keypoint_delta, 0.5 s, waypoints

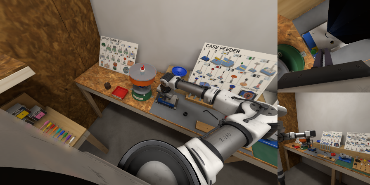R 192 611 458, 13 98 15, 77 0 -64, 8. Base. Camera 670, 0 77 64, 100 0 0

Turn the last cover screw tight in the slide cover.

R493500511530500480500500471 B500500500
